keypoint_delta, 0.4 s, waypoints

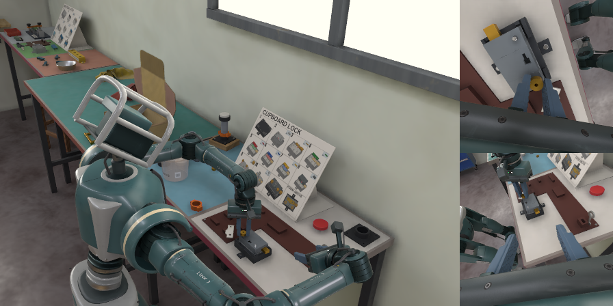R 238 827 949, -37 50 78, 90 0 43, 62. L 66 957 1200, 0 100 0, -100 0 3, 20. Base. Camera 1024, 1 48 88, 100 -2 0

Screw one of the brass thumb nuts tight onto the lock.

R500500500 L500501501520500527482500473 B500500500
